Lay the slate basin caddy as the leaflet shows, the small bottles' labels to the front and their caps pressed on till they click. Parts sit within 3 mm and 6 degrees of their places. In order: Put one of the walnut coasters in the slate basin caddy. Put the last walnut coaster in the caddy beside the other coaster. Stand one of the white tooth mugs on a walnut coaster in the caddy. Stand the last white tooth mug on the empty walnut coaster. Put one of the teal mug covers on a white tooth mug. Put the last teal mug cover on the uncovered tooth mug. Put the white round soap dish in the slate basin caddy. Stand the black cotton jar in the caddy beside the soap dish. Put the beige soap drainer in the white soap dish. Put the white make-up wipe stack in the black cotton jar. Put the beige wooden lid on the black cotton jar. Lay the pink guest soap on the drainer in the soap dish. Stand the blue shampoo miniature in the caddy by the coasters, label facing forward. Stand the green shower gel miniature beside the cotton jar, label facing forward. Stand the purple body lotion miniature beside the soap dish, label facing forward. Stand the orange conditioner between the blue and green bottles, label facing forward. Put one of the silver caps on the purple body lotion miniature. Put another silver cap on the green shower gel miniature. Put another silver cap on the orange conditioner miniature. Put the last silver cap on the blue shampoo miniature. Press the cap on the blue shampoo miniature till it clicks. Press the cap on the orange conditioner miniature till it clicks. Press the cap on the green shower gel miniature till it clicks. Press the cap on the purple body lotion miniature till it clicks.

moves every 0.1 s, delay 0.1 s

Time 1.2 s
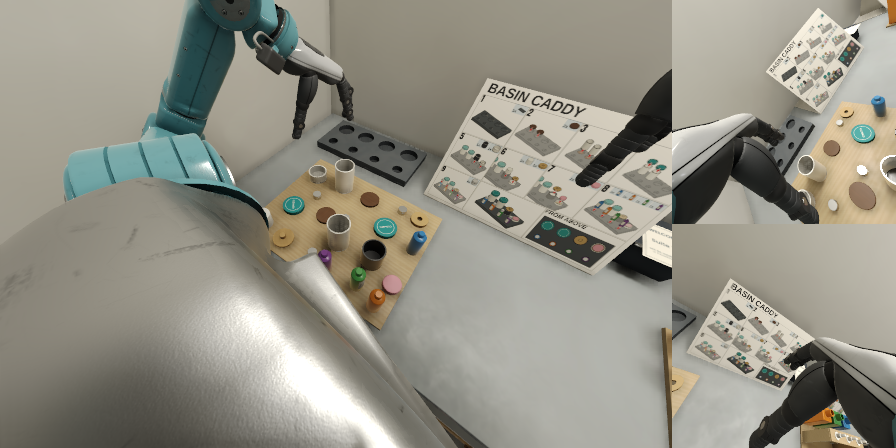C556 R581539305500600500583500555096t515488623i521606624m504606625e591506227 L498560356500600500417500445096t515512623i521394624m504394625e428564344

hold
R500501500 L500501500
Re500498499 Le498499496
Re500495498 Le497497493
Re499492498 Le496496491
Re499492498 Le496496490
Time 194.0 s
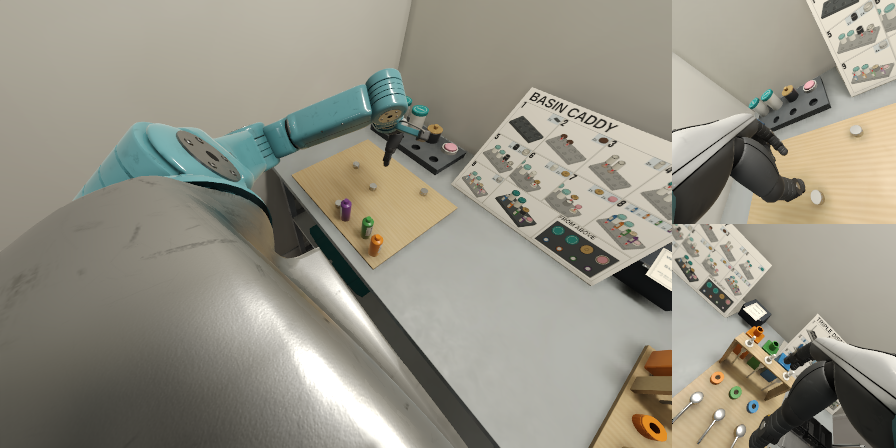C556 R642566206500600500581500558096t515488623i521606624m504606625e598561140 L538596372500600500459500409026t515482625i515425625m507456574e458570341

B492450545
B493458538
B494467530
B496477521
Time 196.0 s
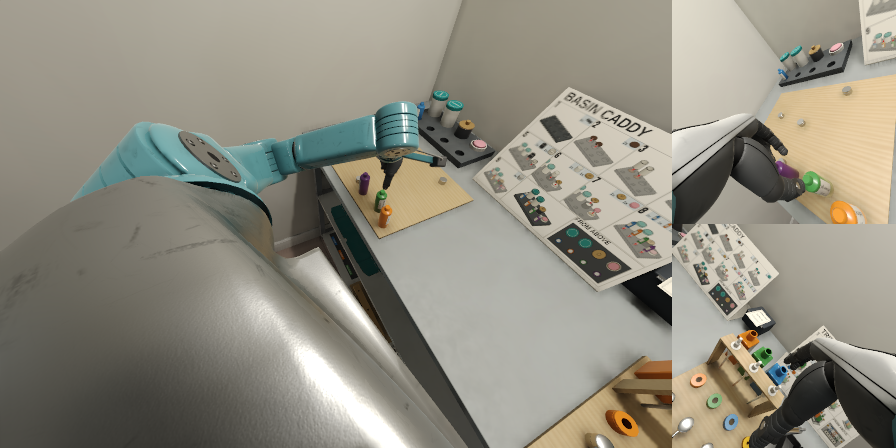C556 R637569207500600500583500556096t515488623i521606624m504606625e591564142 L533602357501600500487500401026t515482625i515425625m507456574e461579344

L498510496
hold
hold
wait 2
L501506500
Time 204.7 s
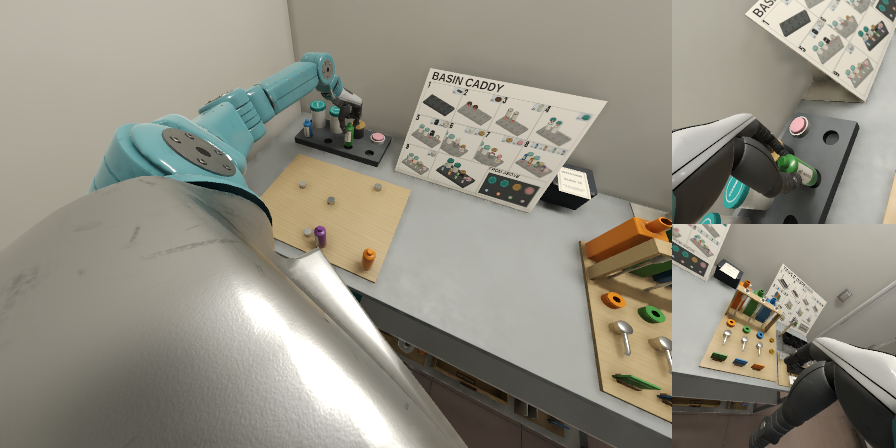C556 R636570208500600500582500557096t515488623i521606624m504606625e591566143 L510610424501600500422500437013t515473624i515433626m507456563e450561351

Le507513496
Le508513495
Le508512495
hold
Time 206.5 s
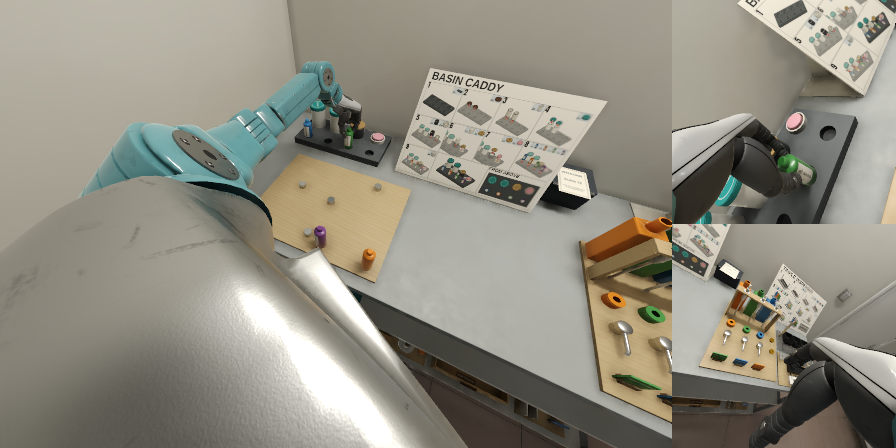C556 R636570208500600500582500557096t515488623i521606624m504606625e591566143 L509615424501600501423501437013t515473624i515433626m507456563e454570348

L500504500
L500502500
L500501500
hold
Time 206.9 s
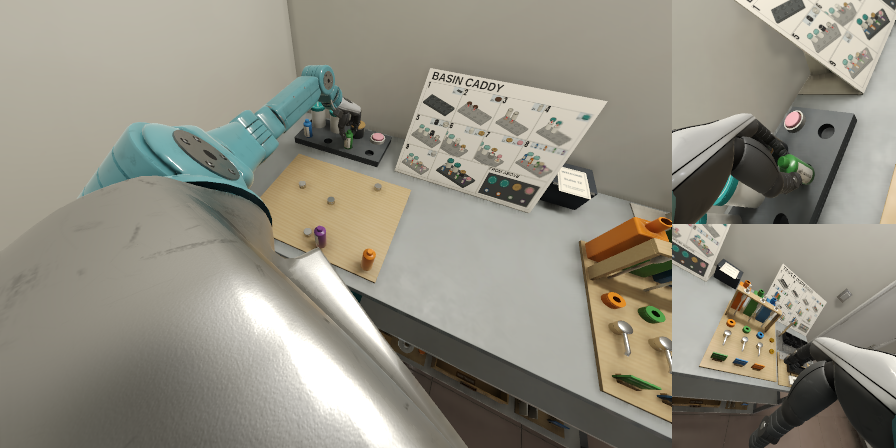C556 R636570208500600500582500557096t515488623i521606624m504606625e591566143 L509617424501600501423501436013t515473624i515433626m507456563e454571348

hold
Lt500493498i502508498m500499499
Lt500498500i501503500m500499500
L500499500t500501500i500499500m500501500
Lt500501500i499498500m500501501
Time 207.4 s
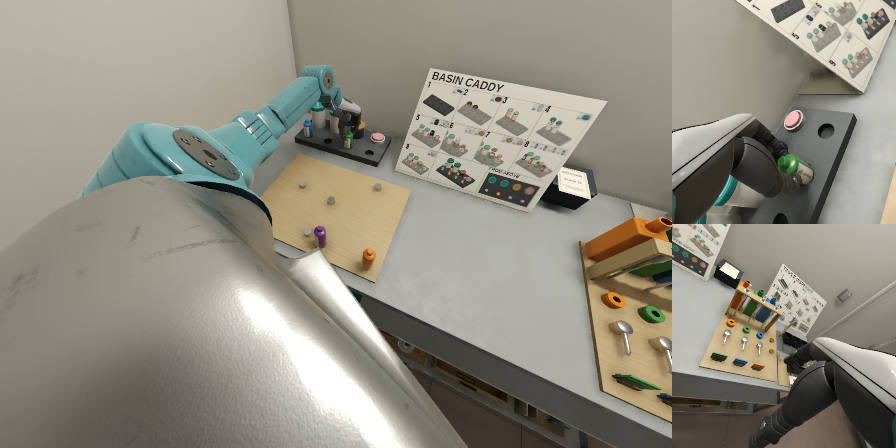C556 R636570208500600500582500557096t515488623i521606624m504606625e591566143 L509617424501600501423501437014t515473624i515433626m507455563e454571348

Lt500501500i499498500
Lt500502500i500498500
Lt500505500i500495500m500500502
Lt500505500m500500506
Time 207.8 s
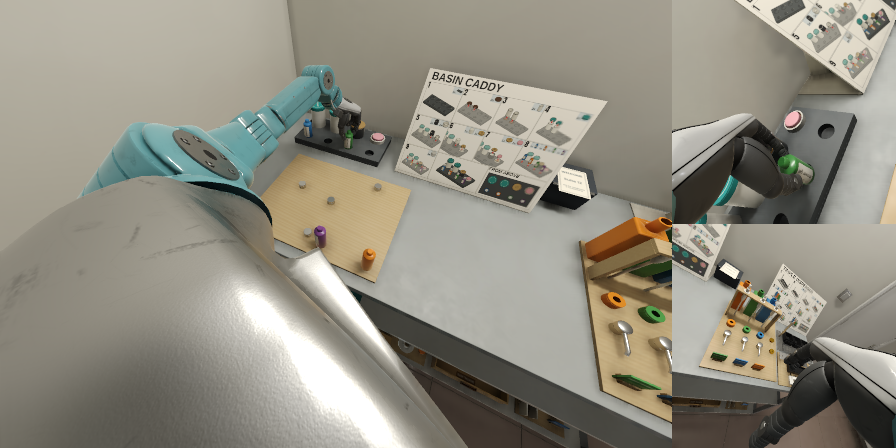C556 R636570208500600500582500557096t515488623i521606624m504606625e591566143 L509617424501600501423501437016t515475625i514431626m507456564e454571348

Lm499501507
Lm499500506
Lm499500505
Lm500500502
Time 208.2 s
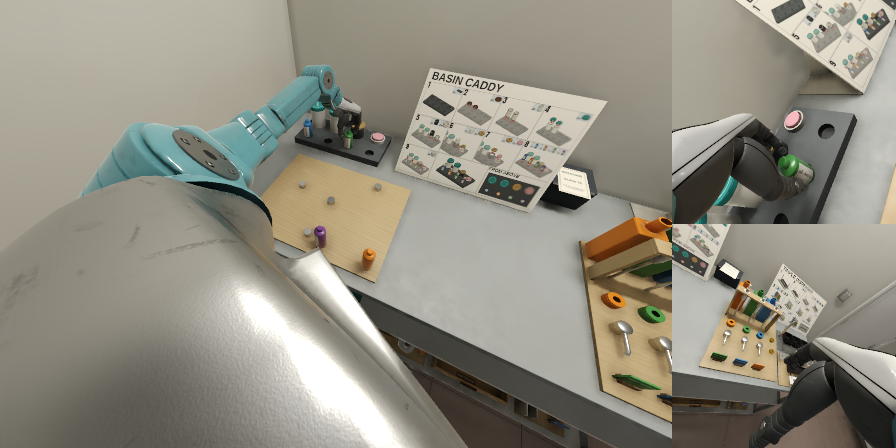C556 R636570208500600500582500557096t515488623i521606624m504606625e591566143 L509617424501600501423501437023t515480625i514426626m506457570e454571348

Lm500500502
Lm500500502
hold
L500499500
L500498500
L500491500m500499500
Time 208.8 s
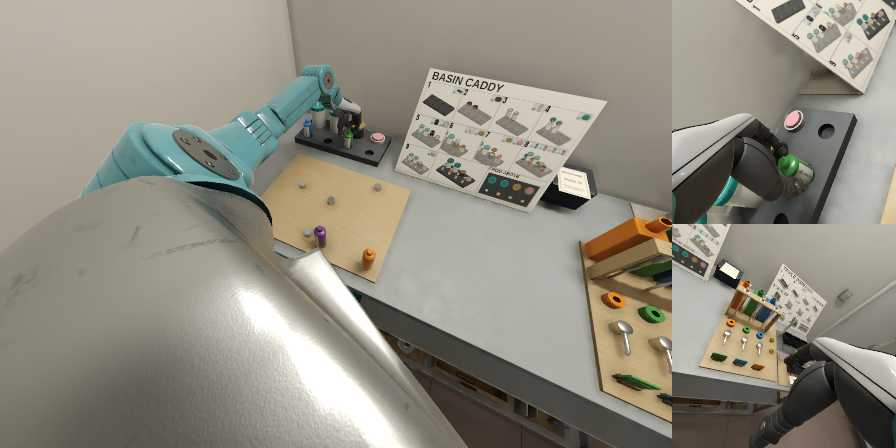C556 R636570208500600500582500557096t515488623i521606624m504606625e591566143 L509617424501600501423501437023t515480625i515426626m506457574e454571348

L500482500t500502500i500499500
L499473498
L498469495500502500500
L496475488500508500500
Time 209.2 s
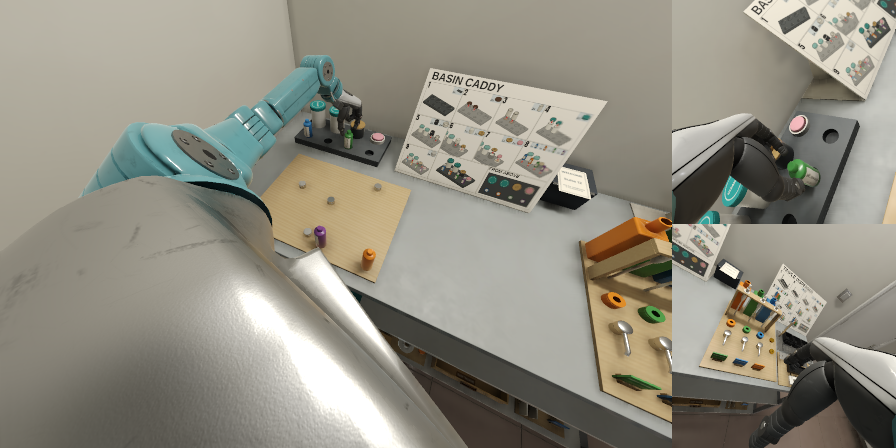C556 R636570208500600500582500557096t515488623i521606624m504606625e591566142 L509610424501600501423501436025t515481625i515425626m506456574e453569349

L493484479499515500500
L489490469499518500500
L486493461500518500500e466502489
L485496454500517500500
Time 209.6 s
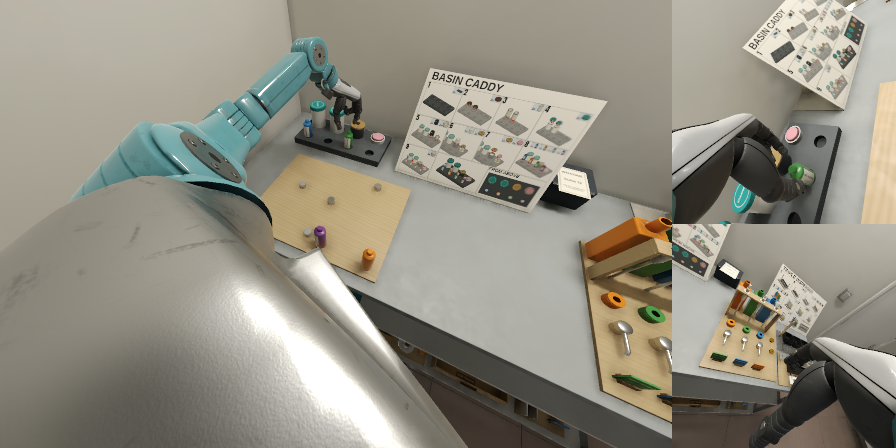C556 R636570208500600500582500557096t515488623i521606624m504606625e591566142 L506602416501600501413501451026t515482625i515425626m506456574e444566348

L484498451499516500500
L483499451499516500500
L484500453499517500500
L484500454499518500500
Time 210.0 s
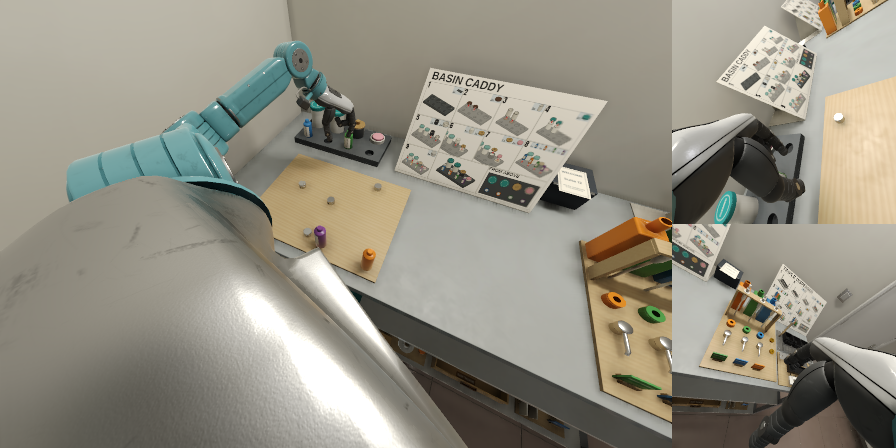C556 R636570208500600500582500557096t515488623i521606624m504606625e591566143 L500600396501600501404501473026t515482625i515425626m506456574e429568340

L484500455499518501500
L484501455499518501500
L485501455499518500500
L485501456498518500500
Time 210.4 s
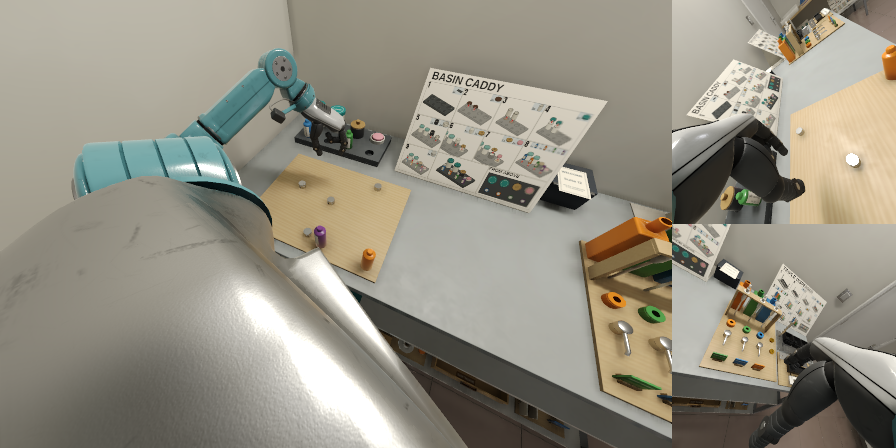C556 R636570208500600500582500557096t515488623i521606624m504606625e591566143 L494600377500600501400500499026t515482625i515425626m506456574e422574332

L486500459499517501500
L489500468499513501500
L492501479499509500500
L496501490499505500500
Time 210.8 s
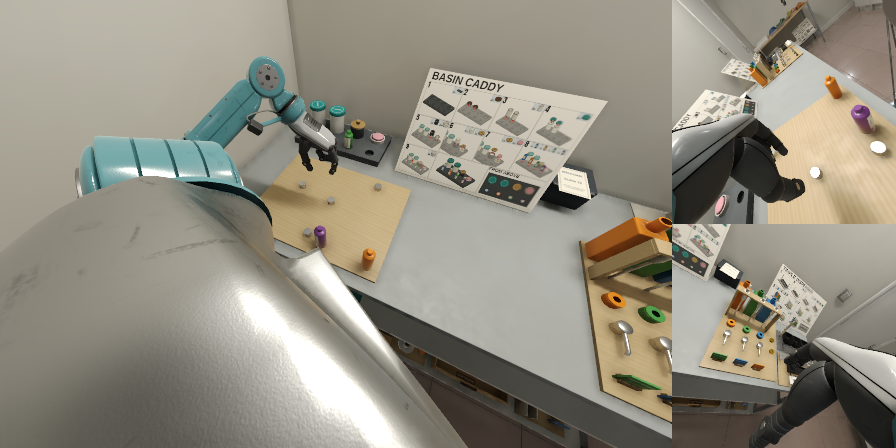C556 R636570208500600500582500557096t515488623i521606624m504606625e591566143 L489600361500600501402500520026t515482625i515425626m506456574e418578324

hold
L500500499
hold
B501499500
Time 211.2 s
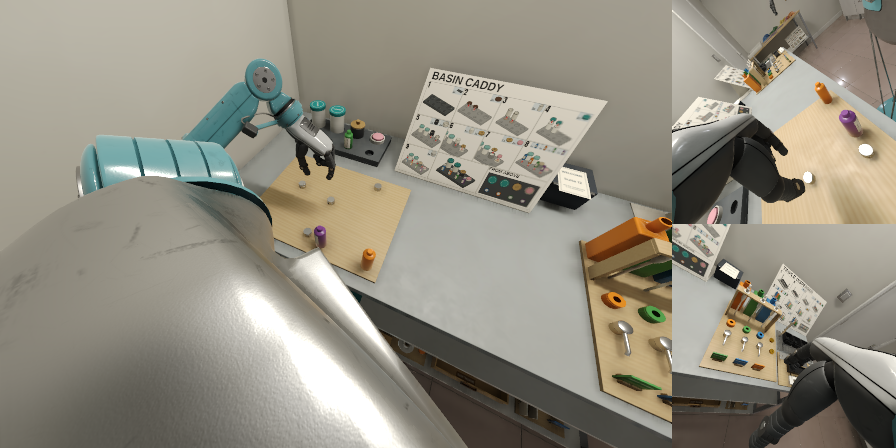C556 R636570208500600500582500557096t515488623i521606624m504606625e591566143 L487600357500600500404500526026t515482625i515425626m506456574e417579323

B505492501
B510481502
B514474502
B512477502
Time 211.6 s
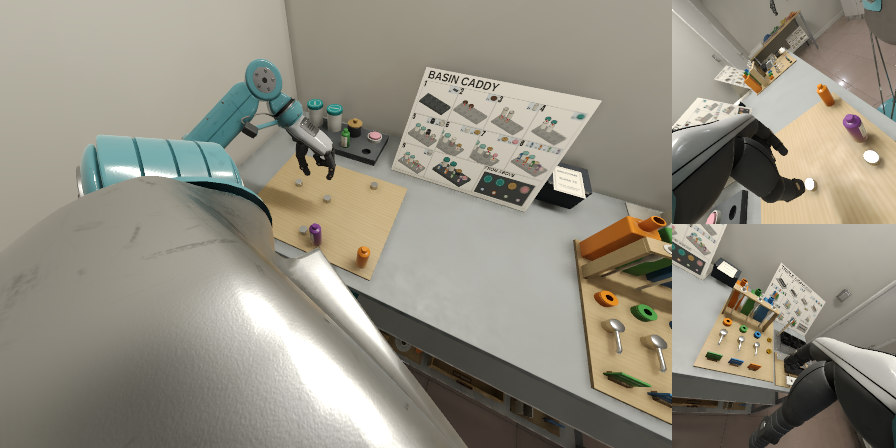C555 R640569206500600500583500555096t515488623i521606624m504606625e592565142 L494599358500600500404500528026t515482625i515425626m506456574e422578325

hold
hold
hold
hold
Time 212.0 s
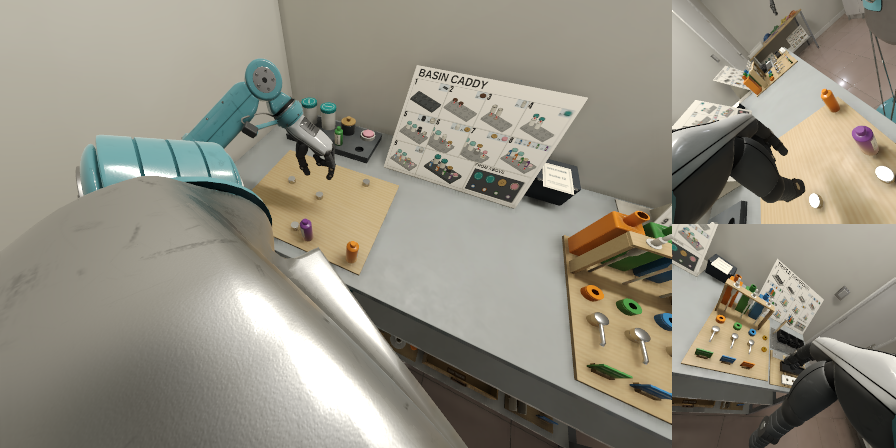C556 R638569206500600500583500556096t515488623i521606624m504606625e593565141 L491599357500600500404500527026t515482625i515425626m506456574e421578323

hold
hold
hold
hold
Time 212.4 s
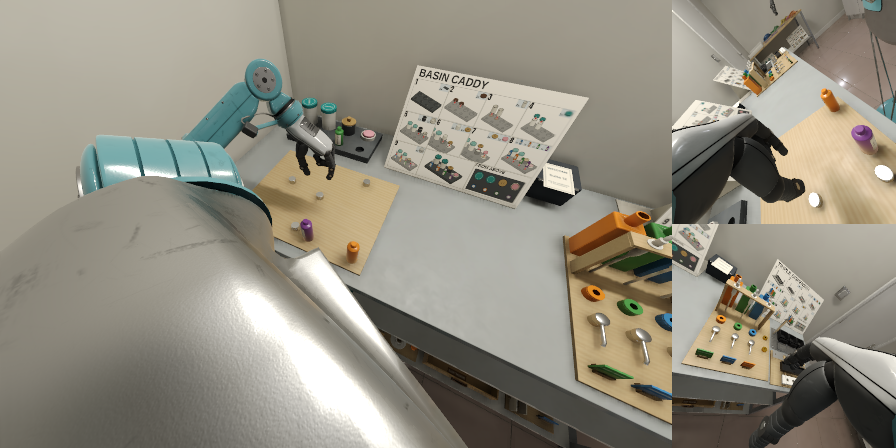C556 R639569206500600500583500556096t515488623i521606624m504606625e593565141 L491599357500600500404500527026t515482625i515425626m506456574e421578323

hold
L498500491500501500500
L494500480500503500500
L491501466500505500500
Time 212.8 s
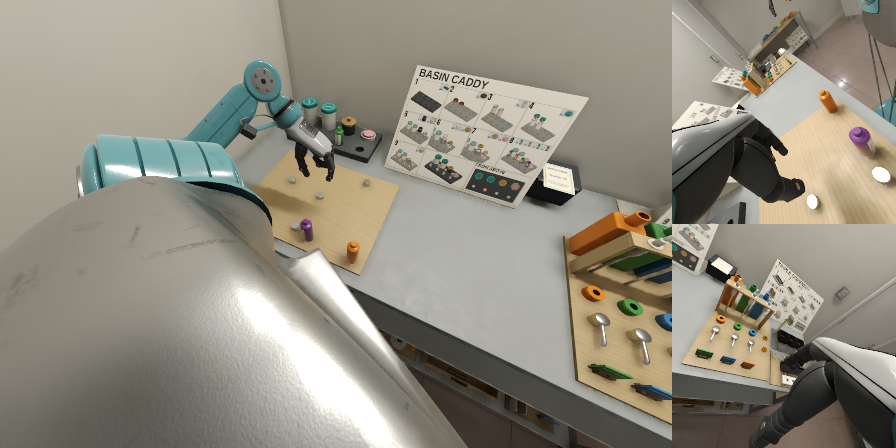C556 R639569206500600500583500556096t515488623i521606624m504606625e593565141 L491599354500600500404500528026t515482625i515425626m506456574e421578322

L489503455500506500500
L487506451500508500500
L487509454500510500500
L492512468499508500500
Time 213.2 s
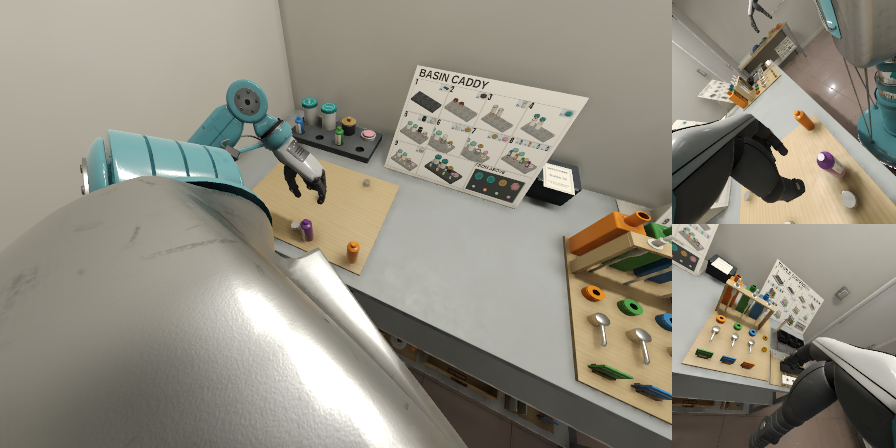C556 R639569206500600500583500556096t515488623i521606624m504606625e593565141 L487600338500600501407500536026t515482625i515425626m506456574e416583310

L496514483499505501500
L499510494
hold
L500500500
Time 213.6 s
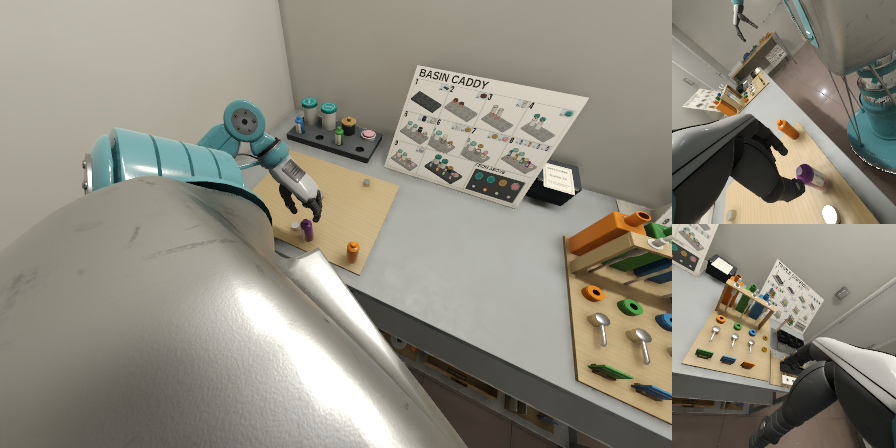C556 R639569206500600500583500556096t515488623i521606624m504606625e593565141 L484605329500600500410500544026t515482625i515425626m506456574e414585302

hold
L500501500
L500507500
L499513501
L499517501500500499500
L500519500t500496500i500505500
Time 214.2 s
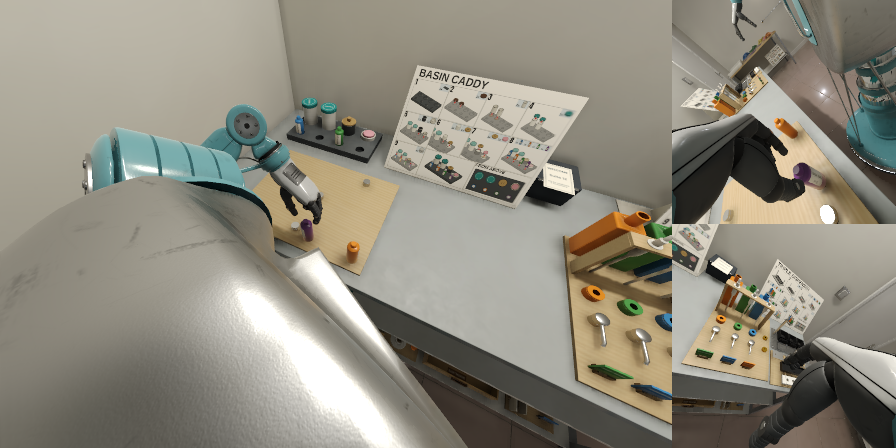C556 R639569206500600500583500556096t515488623i521606624m504606625e593565141 L484608329499600500410500544026t515482625i515425626m506456574e414585301

L500518500t500494500i500507500
L499514500i500507500
L500508500t500495500i500508500
L500503500t500495500i500507500
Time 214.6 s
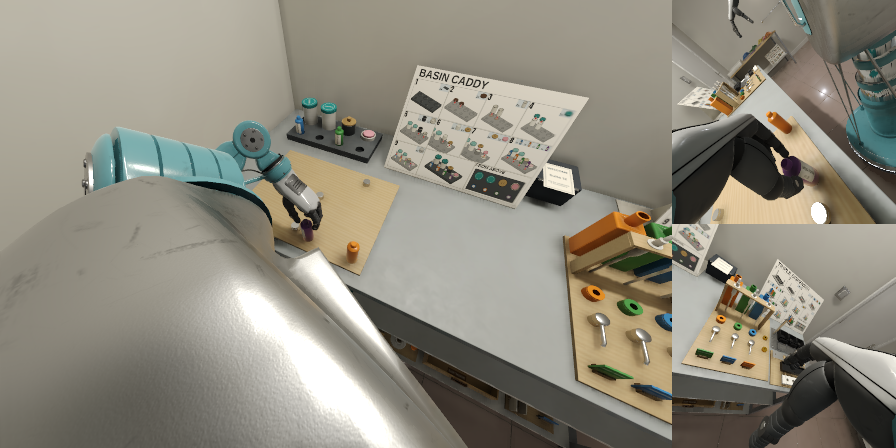C556 R639569206500600500583500556096t515488623i521606624m504606625e593565141 L484615329500600500410500544019t515477625i515430626m506456574e414587297

Lt500495500i500508500
Lt501497499i501505498
Lt501494498i502508497m500500498
Lt501490497i502510496m500500497
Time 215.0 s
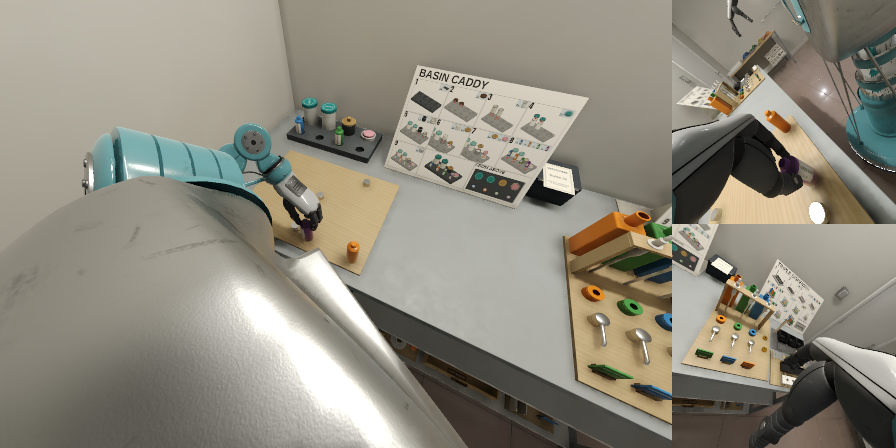C556 R639569206500600500583500556096t515488623i521606624m504606625e593565141 L484616329500600500410500544015t515475625i515434627m506456574e414587297

hold
Li501509498m500500497
Lm500500497
Lm500500497
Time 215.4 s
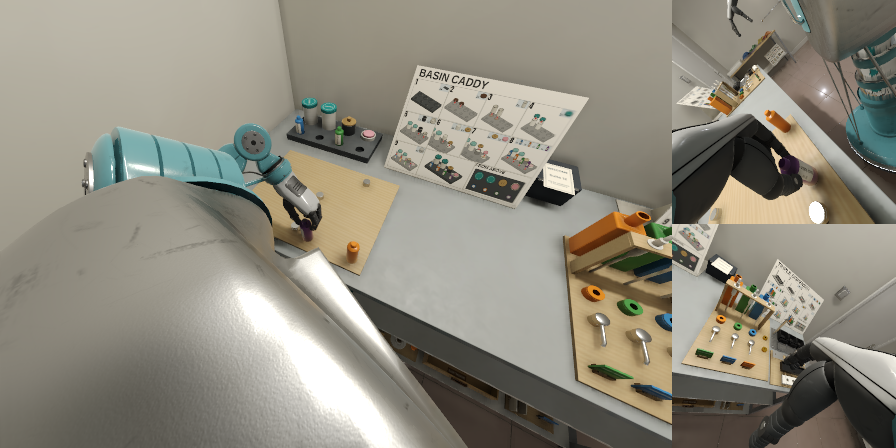C556 R639569206500600500583500556096t515488623i521606624m504606625e593565141 L484616329500600500410500544014t515475624i516435625m506456571e414587297

L500499500
L500492500m500500497
L500484502500499500500
L502478512500495500500
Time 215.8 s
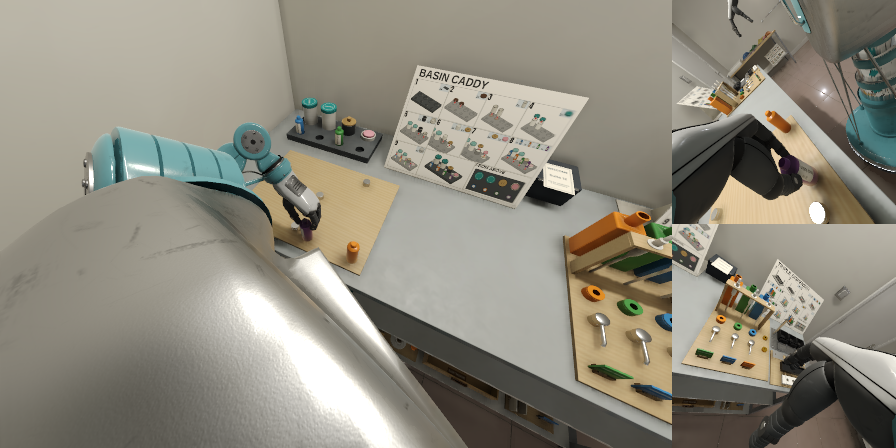C556 R639569206500600500583500556096t515488623i521606624m504606625e593565141 L484615329500600500410500544014t515475624i516435626m506456568e414587297

L503475523500491500500m500500497
L505476534500488500500
L506479542500487500500
L506482547500489500500m500499498
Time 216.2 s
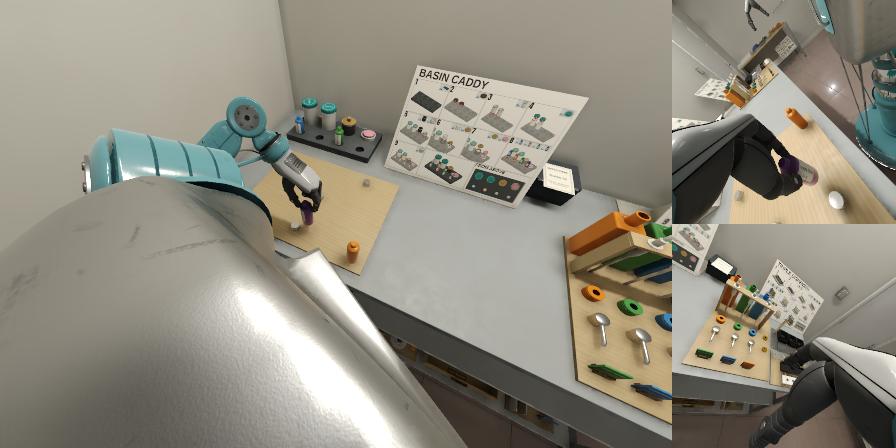C556 R639569206500600500583500556096t515488623i521606624m504606625e593565141 L485605338500600500406500533014t515475624i516435626m506456564e416585306

L506484548500490500500
L507485548501489500500
L507486548501489500500
L507486548501488500500
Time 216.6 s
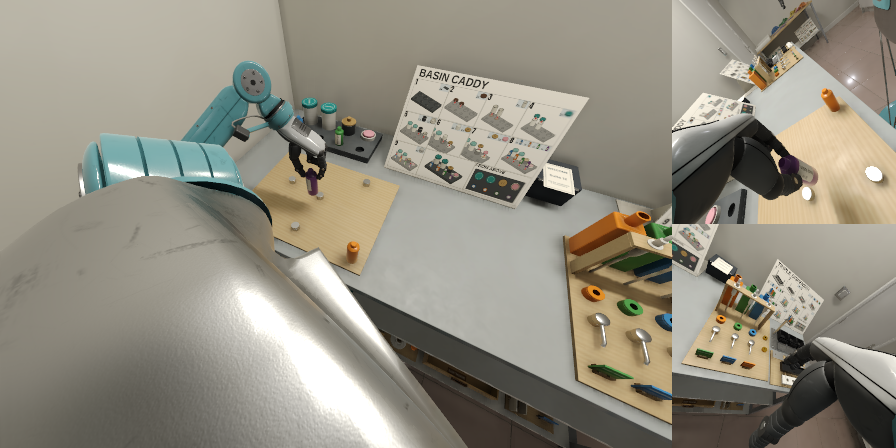C556 R639569206500600500583500556096t515488623i521606624m504606625e593565141 L488598358500600500402500517015t515475624i515435626m506455562e420579320

L507486549501487500500
L507487548501487500500
L506487548501487500500
L506487545500487500500
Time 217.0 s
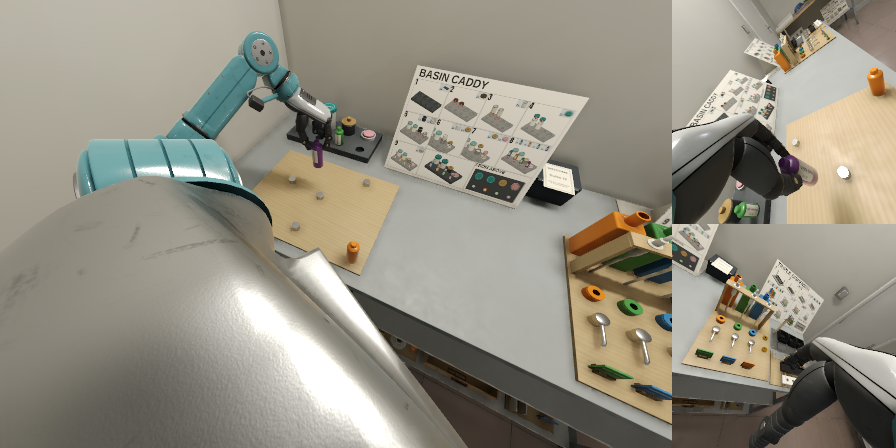C556 R639569206500600500583500556096t515488623i521606624m504606625e593565141 L491592379500600500400500499015t515475624i515435626m506455562e424571332

L506488541501489500500
L505491531501492500500
L503494521501494500500
L501498510
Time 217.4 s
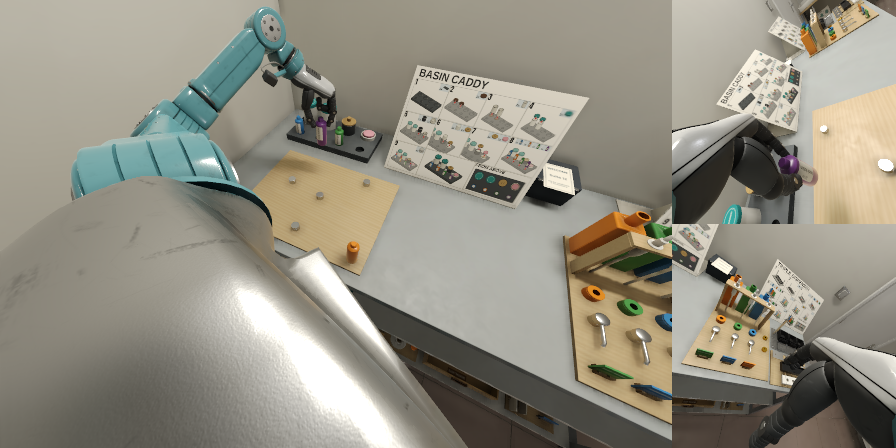C556 R639569206500600500583500556096t515488623i521606624m504606625e593565141 L493587396500600500401500484015t515475624i515435626m506455562e429560341

hold
hold
hold
hold
L506503504
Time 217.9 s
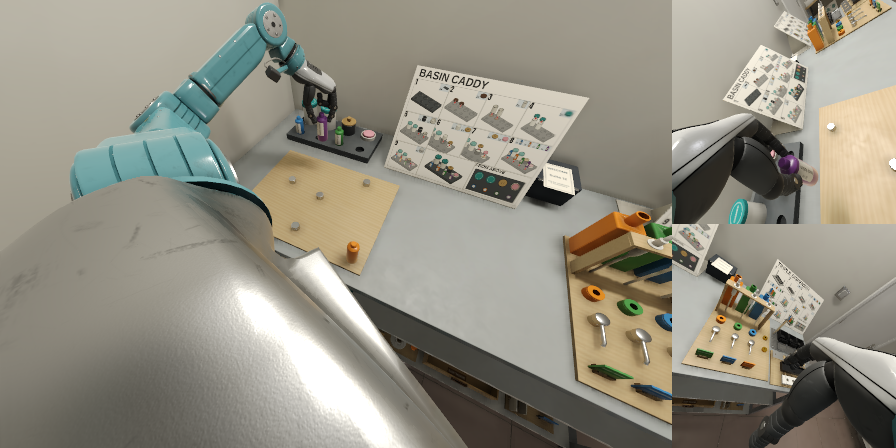C556 R639569206500600500583500556096t515488623i521606624m504606625e593565141 L493586398500600500402500481015t515475624i515435626m506455562e429559342

L513506508500499500500
L521509513
L524512517500498500500e520493513
L526514520e531508513
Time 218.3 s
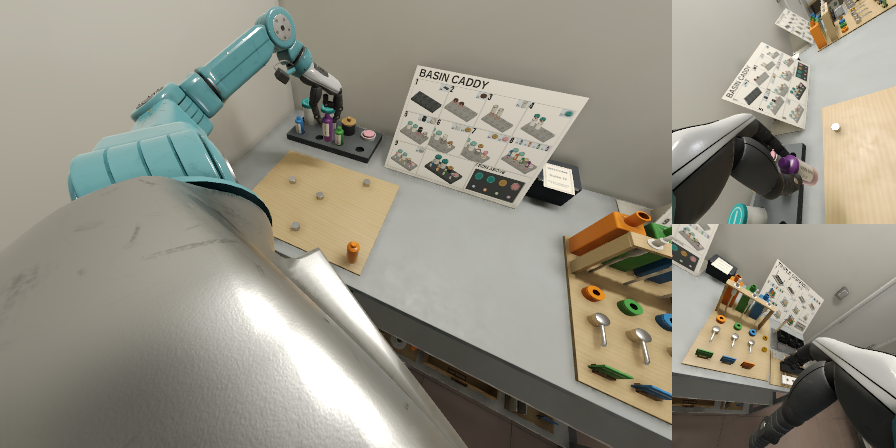C556 R639569206500600500583500556096t515488623i521606624m504606625e593565141 L499589401500600500402500480015t515475624i515435626m506455562e432555345

L531516522500498500500
L534518523501498500500
L536519524501498500500
L535522523501498500500
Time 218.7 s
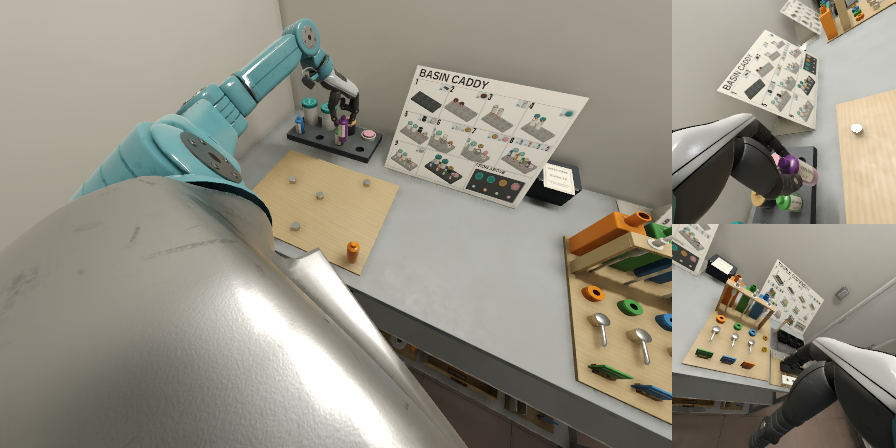C556 R639569206500600500583500556096t515488623i521606624m504606625e593565141 L511596410499600500403499477015t515475624i515435626m506455562e448559350

L531524520501498500500
L524524516501498500500
L514521509501498500500
L505515503
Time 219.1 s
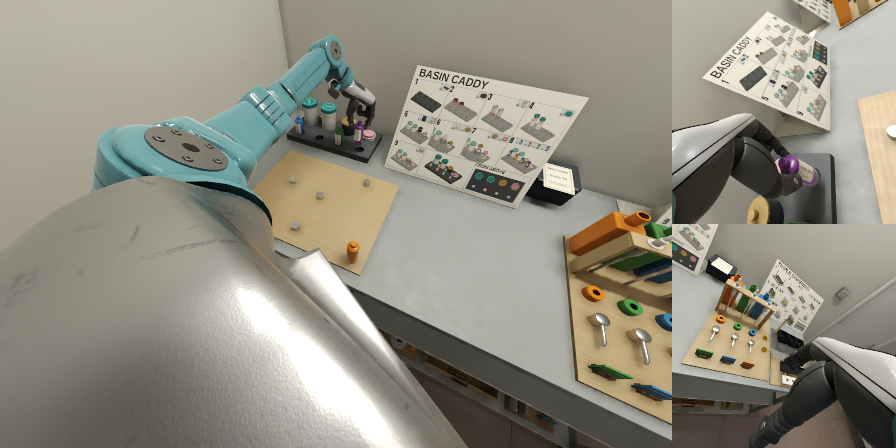C556 R639569206500600500583500556096t515488623i521606624m504606625e593565141 L523605419499600500403499475015t515475624i515435626m506455562e468561352

L500508501
hold
hold
hold
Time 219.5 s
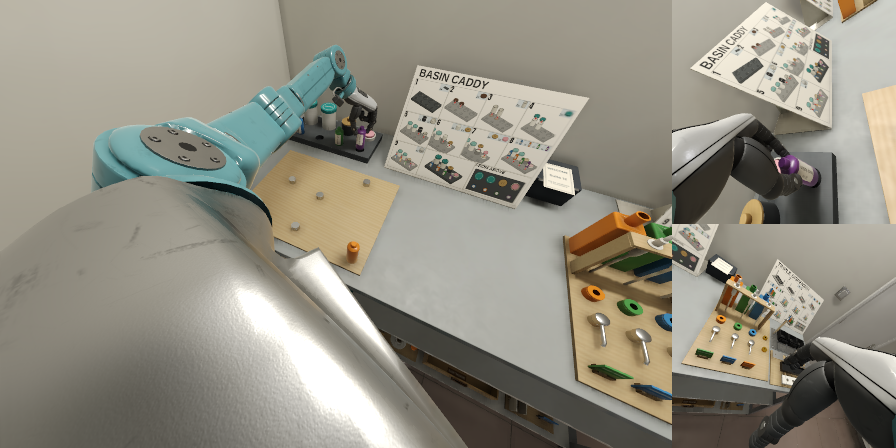C556 R639569206500600500583500556096t515488623i521606624m504606625e593565141 L525610420499600500403499474015t515475624i515435626m506455562e471562352

L500500500
L500502500
L500505500
L500506500
L501505500t502490498
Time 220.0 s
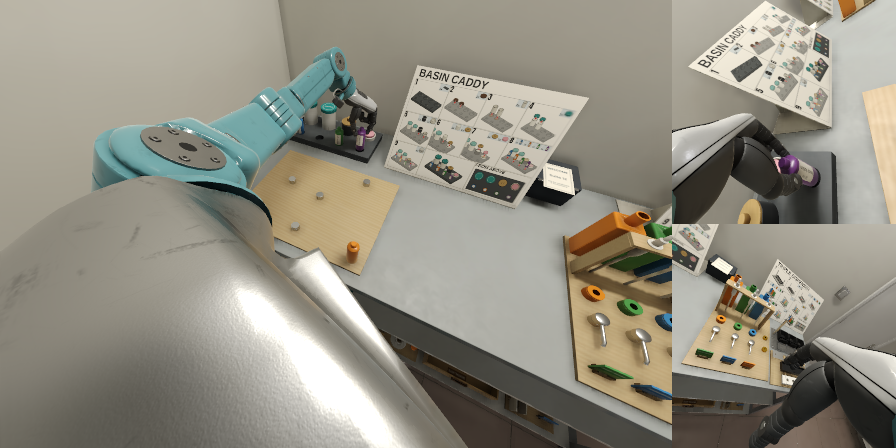C556 R639569206500600500583500556096t515488623i521606624m504606625e593565141 L525611420499600500404499474015t515475624i515435626m506455562e471562352

L501504500
L500505500
L500505500
L500505500
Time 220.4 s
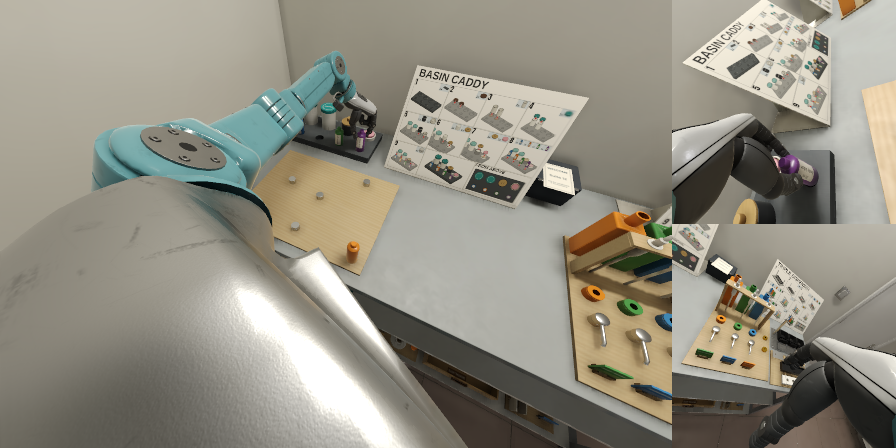C556 R639569206500600500583500556096t515488623i521606624m504606625e593565141 L525613420499600500404499474015t516475624i515435626m506455562e472562352

L500504500
L500505500
L500505500
L500504500
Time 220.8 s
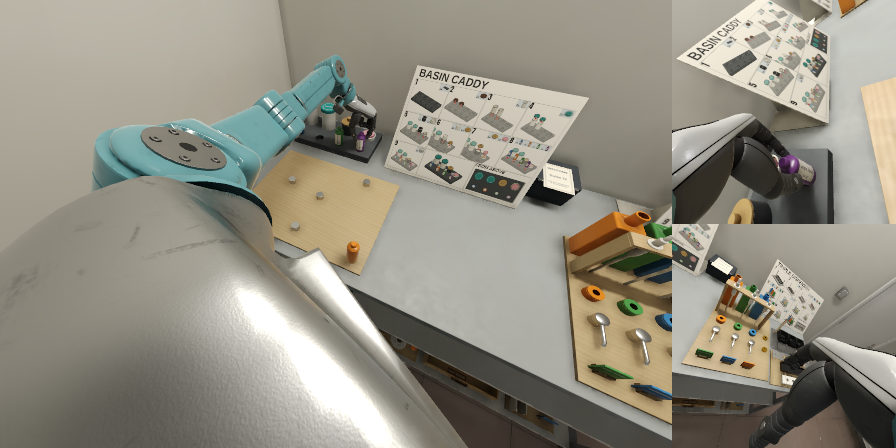C556 R639569206500600500583500556096t515488623i521606624m504606625e593565141 L525615420499600500404499474015t516475624i515435626m506455562e473563352

hold
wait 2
Lt500494499i500506499
Lt500499500i500501500
Lt500501500i500499500
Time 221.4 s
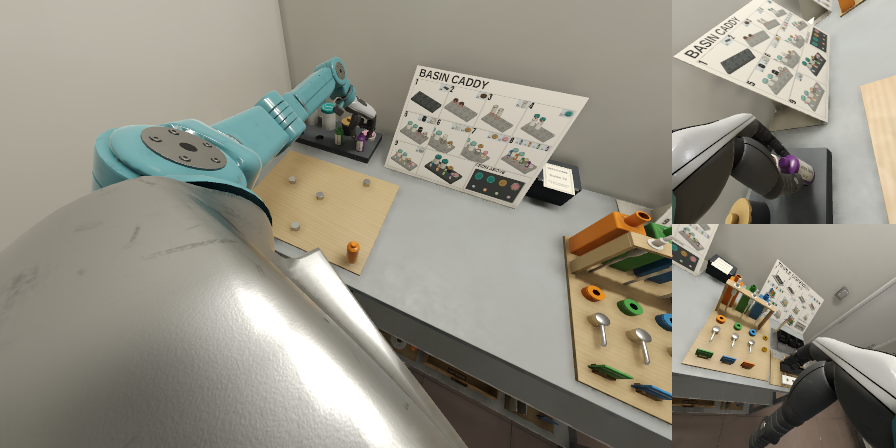C556 R639569206500600500583500556096t515488623i521606624m504606625e593565141 L525616420499600500404499474015t516475624i515435626m506455562e473563351

Lt500502500i500499500
Lt500502500i500498500
Lt500502500i500497500
Lt500505500i500493500m500501503
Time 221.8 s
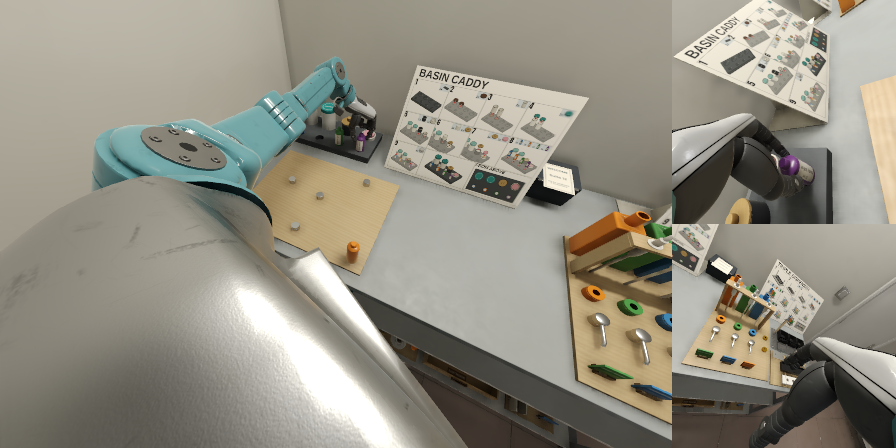C556 R639569206500600500583500556096t515488623i521606624m504606625e593565141 L525616420499600500404499474018t516477624i515433626m506455562e473563351

Lt500503500m500502507
Lm500501509
Lm500501507
Lm500500505
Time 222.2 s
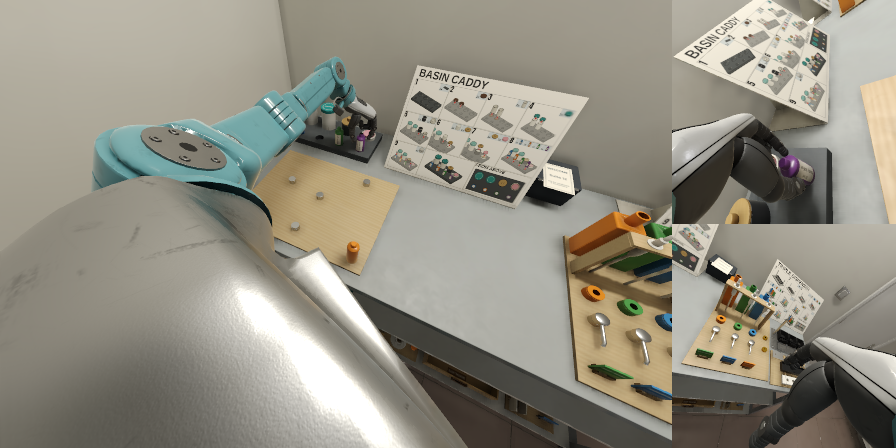C556 R639569206500600500583500556096t515488623i521606624m504606625e593565141 L525616420499600500404499474024t516480624i515426626m506457570e473563351

L500499500
Li500501499
Lm500499501
L500496500
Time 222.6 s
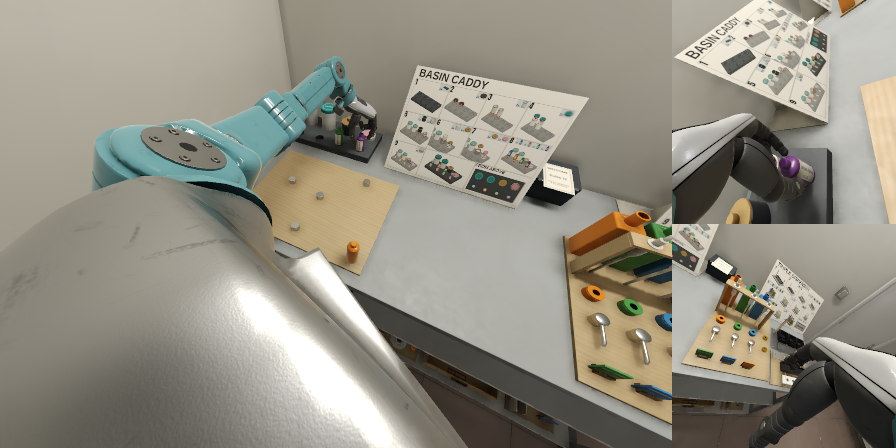C556 R639569206500600500583500556096t515488623i521606624m504606625e593565141 L525616420499600500404499474024t516481624i515427625m506457573e473563351

L500487500
L499478499500501500500t500501500i500498500
L499470497500502500500
L499469491500505500500
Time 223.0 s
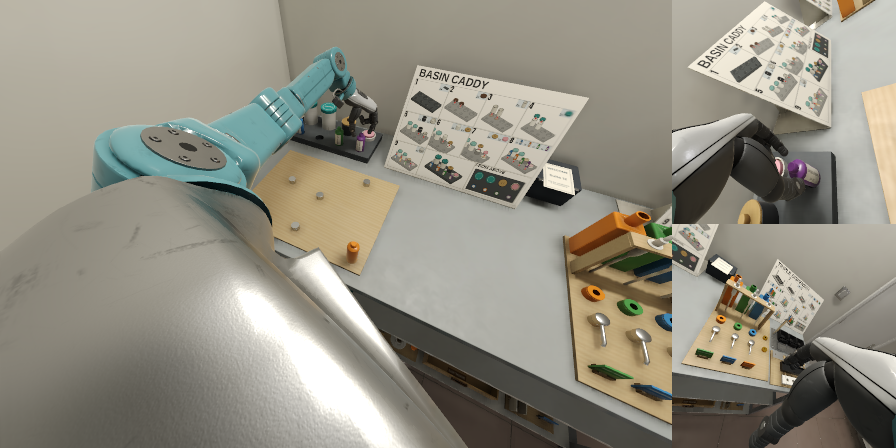C556 R639569206500600500583500556096t515488623i521606624m504606625e593565141 L525609419499600500403499475025t516481624i515426625m506456574e471562352

L498477482500512500500
L497487471499517500500
L496493460499519500500
L495495452500519500500
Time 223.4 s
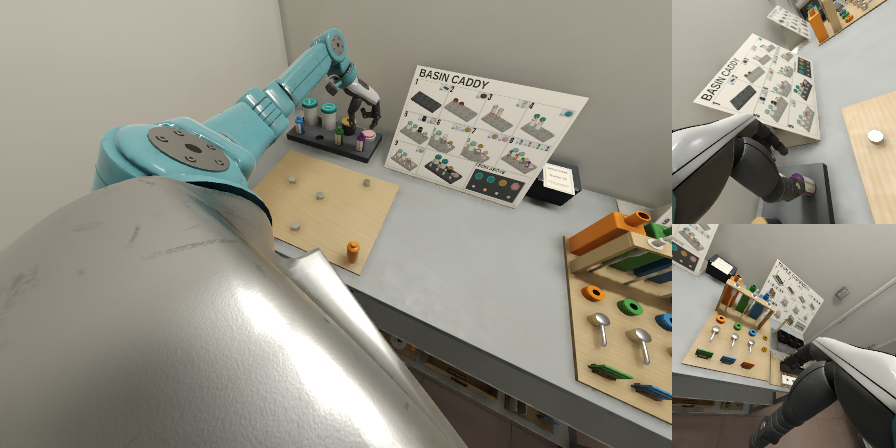C556 R639569206500600500583500556096t515488623i521606624m504606625e593565141 L524600410499600501400499493026t516481624i515425625m506456574e465562352

L494497449499518500500e463504492
L494499449499518500500
L495501451499519499500
L495501453499520499500
